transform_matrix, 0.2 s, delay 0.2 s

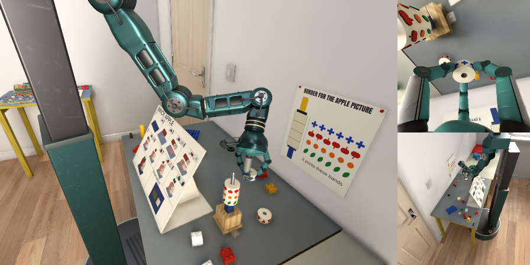R 333 -358 879, 5 -5 -100, 90 43 3, 41, tips 0 -28 152, 25 15 152, -25 14 152. Base. Camera -137 -653 1304, 56 69 -47, 78 -62 2
matrix: -0.432 0.900 0.055 0.333 0.899 0.434 -0.047 -0.358 -0.066 0.029 -0.997 0.879; gripper: 0.041; thumb: 0.000 -0.028 0.152; index: 0.025 0.015 0.152; middle: -0.025 0.014 0.152
base: 0.000 0.000 0.000

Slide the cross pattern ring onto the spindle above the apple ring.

matrix: -0.796 0.604 0.043 0.295 0.604 0.797 0.006 -0.366 -0.030 0.031 -0.999 0.944; gripper: 0.026; thumb: 0.000 -0.014 0.146; index: 0.005 0.003 0.143; middle: -0.005 0.003 0.143
